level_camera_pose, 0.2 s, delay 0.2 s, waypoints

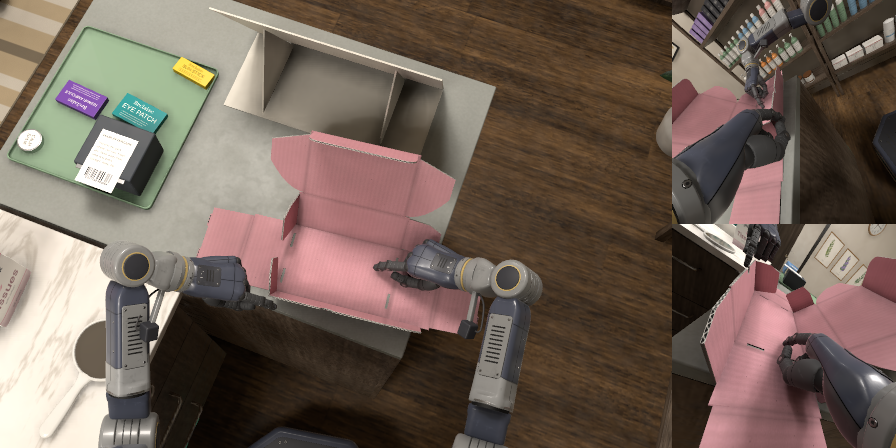R 142 1220 326, -28 96 5, -84 -27 48, 0, tips 33 78 94, 29 110 121, 6 40 64, -10 37 58, -22 37 54. L -171 1163 272, 17 98 0, -98 17 0, 0, tips 32 -78 94, 29 -110 121, 5 -40 64, -10 -38 59, -22 -38 55. Base. Camera 2096, 0 94 34, 100 0 0
R536805331472596505416473548000t500500500i500500500m500500500r500500500l500500500 L457791318517598500402517500000t500500500i500500500m500500500r500500500l500500500 B500500500

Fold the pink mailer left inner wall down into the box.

R536809331478598502415480548000i498471506m500500501 L445793326517598500402517500000t500501500i500499500m500500501
